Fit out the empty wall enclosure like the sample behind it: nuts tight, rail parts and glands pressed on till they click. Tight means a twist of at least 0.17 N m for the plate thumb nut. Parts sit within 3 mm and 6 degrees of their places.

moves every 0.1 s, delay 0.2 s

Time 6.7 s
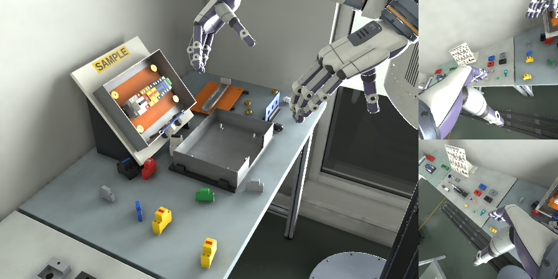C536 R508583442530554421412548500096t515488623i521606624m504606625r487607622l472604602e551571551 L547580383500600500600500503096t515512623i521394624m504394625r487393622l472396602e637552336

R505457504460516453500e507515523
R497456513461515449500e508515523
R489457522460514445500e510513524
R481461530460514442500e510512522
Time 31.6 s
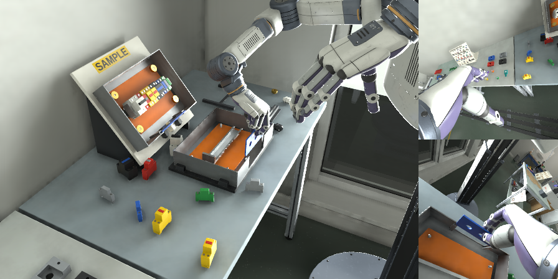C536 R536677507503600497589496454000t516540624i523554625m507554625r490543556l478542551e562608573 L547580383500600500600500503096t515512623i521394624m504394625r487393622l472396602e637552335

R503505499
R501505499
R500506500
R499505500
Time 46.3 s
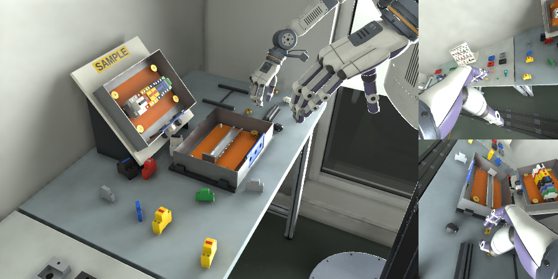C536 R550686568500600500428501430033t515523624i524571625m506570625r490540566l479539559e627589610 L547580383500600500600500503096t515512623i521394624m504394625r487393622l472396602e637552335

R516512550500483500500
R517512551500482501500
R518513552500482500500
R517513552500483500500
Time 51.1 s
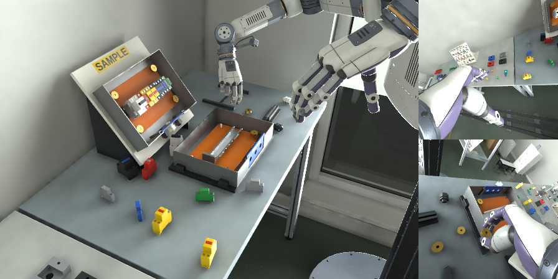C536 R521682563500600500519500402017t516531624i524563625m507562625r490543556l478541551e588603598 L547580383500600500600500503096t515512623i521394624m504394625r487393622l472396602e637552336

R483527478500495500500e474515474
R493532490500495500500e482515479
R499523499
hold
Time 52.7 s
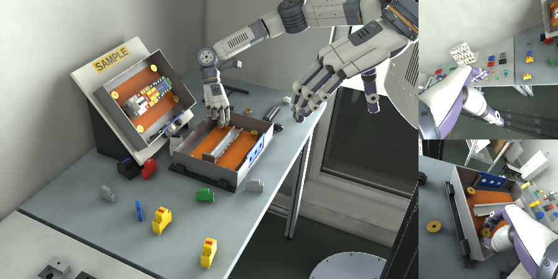C536 R510697550500600500528500404017t516531624i524563625m507562625r490543556l478541551e571613582 L547580383500600500600500503096t515512623i521394624m504394625r487393622l472396602e637552335

R500500500
hold
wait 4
Rt502510497i499494498m499496498
Rt500502500i500499500m500499500
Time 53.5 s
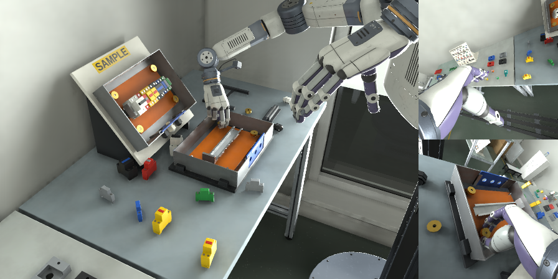C536 R510698550500600500528500404017t516531624i525563625m506562625r490543556l478541551e571613581 L547580383500600500600500503096t515512623i521394624m504394625r487393622l472396602e637552335

Rt500499500i500502500m500502500
Rt500497500i500504500m501504500
Rt500494500i500507500m500508500r500500501l500500501
Rt500493500m500507500r500498504l500499503
Rt499496500i499503500r500499503l501497504
Ri499501500r500498506l501498505
R500497500500502500500
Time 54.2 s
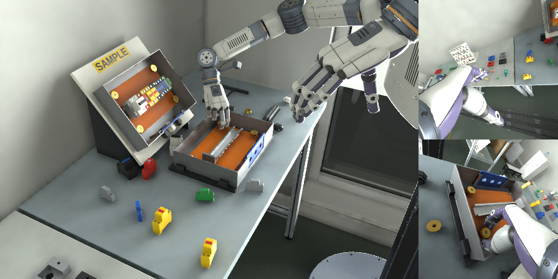C536 R510698550500600500528500404031t516524624i525570626m507569625r490542557l478541552e571613581 L547580383500600500600500503096t515512623i521394624m504394625r487393622l472396602e637552335

R500487500500507500500r499500504l500499502
R500477500500513500500r500500502l500500502
R501475501500517500500r500500502
R502477502500519500500r500500502
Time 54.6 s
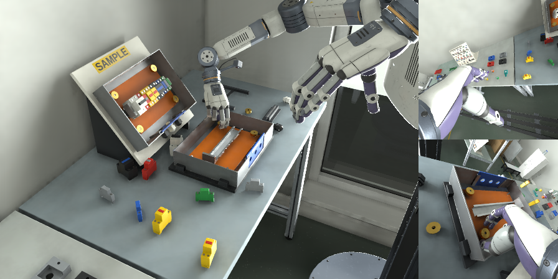C536 R510696550500600500524500403033t515523624i524571626m507571625r490540563l479539557e572612583 L547580383500600500600500503096t515512623i521394624m504394625r487393622l472396602e637552335

R504480505500519500500l500500501
R505483507499519500500r500500501
R508486511499519500500
R511490514500518500500e527486519
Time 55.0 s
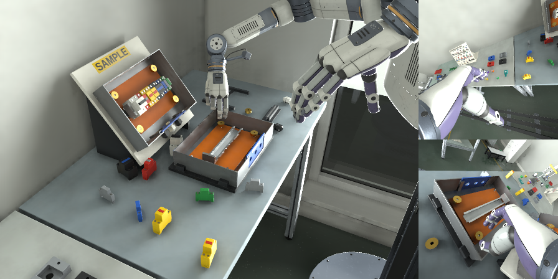C536 R512685551500600501494501400033t515523624i524571626m507571625r490541566l478539559e583605594 L547580383500600500600500503096t515512623i521394624m504394625r487393622l472396602e637552335

R513494515500519500500e525487517
R514498515500519500500
R513502516500519501500
R513504516500518500500
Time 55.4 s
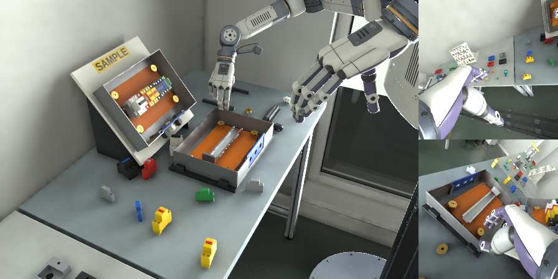C536 R516681556501600500470500404033t515523624i524571626m507571625r490540566l478539559e591601600 L547580383500600500600500503096t515512623i521394624m504394625r487393622l472396602e637552335

R513505516500518500500
R513506516500519500500
R513507516500519500500
R513506516500519500500
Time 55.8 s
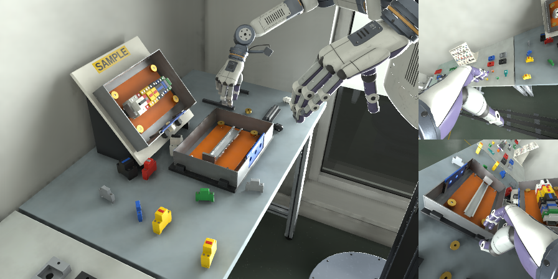C536 R521682563500600500446500416033t515523624i524571626m507571625r490540566l478539559e602598605 L547580383500600500600500503096t515512623i521394624m504394625r487393622l472396602e637552335

R513506515500518500500
R513507515500518500500
R513507516501519500500
R513507515501519500500
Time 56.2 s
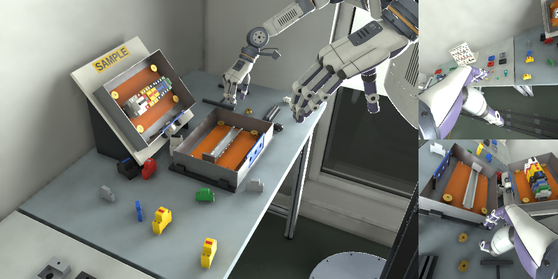C536 R527685569500600500425500434033t515523624i524571626m507571625r490540566l478539559e611596607 L547580383500600500600500503096t515512623i521394624m504394625r487393622l472396602e637552335

R513508515500519500500
R513509515500519500500
R512511514500519500500
R510512512500519500500
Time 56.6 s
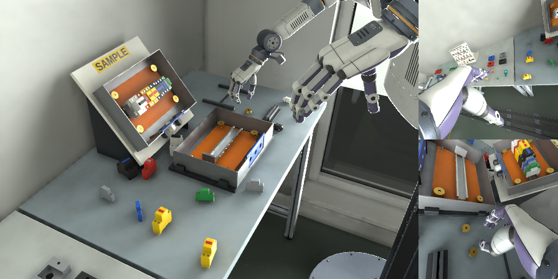C536 R533689576501600501408501460033t515523624i524571626m507571625r490540566l478539559e619593609 L547580383500600500600500503096t515512623i521394624m504394625r487393622l472396602e637552335

R509514511500519500500
R507516509500518500500
R503517505500516500500
R500515502500512501500
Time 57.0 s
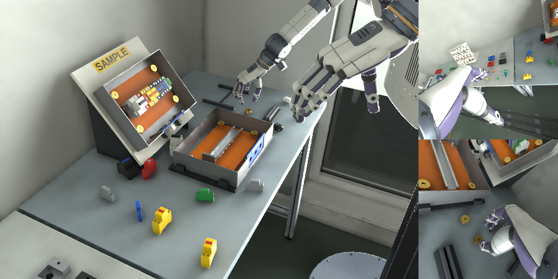C536 R537693581501600500401501484033t515523624i524571626m507571625r490540566l478539559e620593609 L547580383500600500600500503096t515512623i521394624m504394625r487393622l472396602e637552335

R499509500501506501500
R500503500
R500500500500501500500
hold
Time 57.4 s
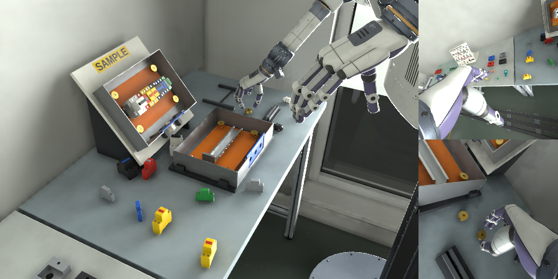C536 R538699582500600501400500501033t515523624i524571626m507571625r490540566l478539559e618596609 L547580383500600500600500503096t515512623i521394624m504394625r487393622l472396602e637552335

hold
R501508500
R502515500500499500500
R501514500
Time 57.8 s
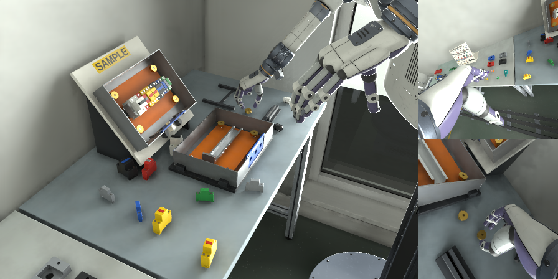C536 R538699582500600500400500501033t515523624i524571626m507571625r490540566l478539559e618596609 L547580383500600500600500503096t515512623i521394624m504394625r487393622l472396602e637552335

R500508501
R500503501
hold
hold
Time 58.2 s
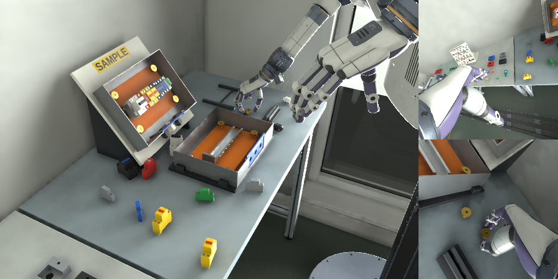C536 R538704583500600500400500501033t515523624i524571626m507571625r490540566l478539559e616598608 L547580383500600500600500503096t515512623i521394624m504394625r487393622l472396602e637552335

hold
Rt500505500i500493500m500494500
Rt500501500i500498500m500499500
Rt501507499i500496499m500497499r500500499
Rt500503500i500494500m500495500r500499500
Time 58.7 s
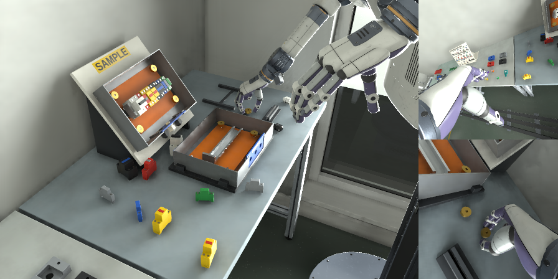C536 R538705583500600500400500501028t515525624i524567626m507568625r490540566l478539559e616598608 L547580383500600500600500503096t515512623i521394624m504394625r487393622l472396602e637552335

Ri500495500m500496500
Rt500502501i500495500m500496501r500500501
Rt500499500i500498499m499500500
Rt501505499i499497499m500498499r500501499
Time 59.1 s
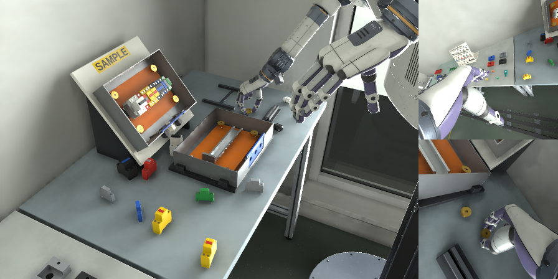C536 R538704583500600500400500501020t515528624i524563626m507564625r490540566l478539559e616598608 L547580383500600500600500503096t515512623i521394624m504394625r487393622l472396602e637552335

Rt501510497i499495498m500496498r500500497l501501498
Rt501509498i499496499m500497499l501501497
R500497500500501500500i499495499m500497499r500500497
R500480499500504500500t501510498i499494499m500496499r500500497l501500498
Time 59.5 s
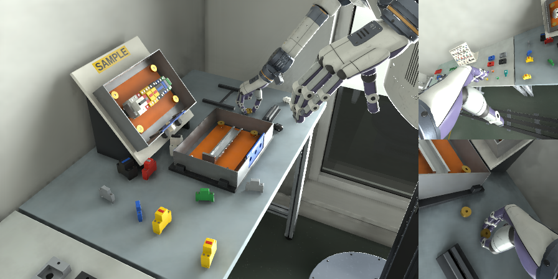C536 R539705583500600500400500501018t515529624i524562625m506563625r490540564l479540557e616598608 L547580383500600500600500503096t515512623i521394624m504394625r487393622l472396602e637552335

R499462497500508500500i499494498r500500497l500500498
R497453487500511500500t501512497i499492498m500494498r500500497l500500498
R494455474500513500500t501513496r500500497l500500498
R490469460500514499500t501515495i499491497m499493497l500501498
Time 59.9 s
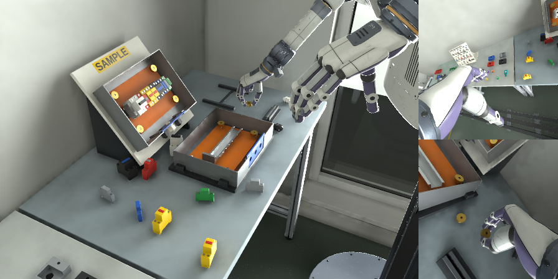C536 R538692580500600501401500511017t515530624i524562625m506562625r490540560l479540554e621594609 L547580383500600500600500503096t515512623i521394624m504394625r487393622l472396602e637552335

R486485450500514499500t501516495r500501498l500501498e465512494
R484495444500514500500i498491497e451518488
R484499443500514500500r499501498l500501499e445521482
R486502442500514500500e443525476
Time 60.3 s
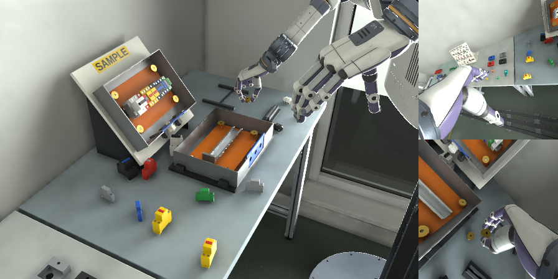C536 R533683561500600500405500531016t515531624i524561625m505562625r491541558l479541552e609597607 L547580383500600500600500503096t515512623i521394624m504394625r487393622l472396602e637552336

R486502443500514500500e442525469
R485502444500514500500r500502499e444524463
R485502444500514499500e446524456
R485502444500514499500e450524451
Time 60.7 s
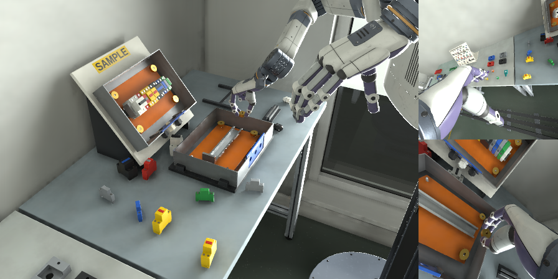C536 R527683540500600500412500548016t515531624i524561625m505562625r490541557l478541551e591605599 L547580383500600500600500503096t515512623i521394624m504394625r487393622l472396602e637552336

R486502444501514500500e455522447
R486501444501514500500e460520444
R486502444500514500500e466519441
R485505444500514500500e473519440
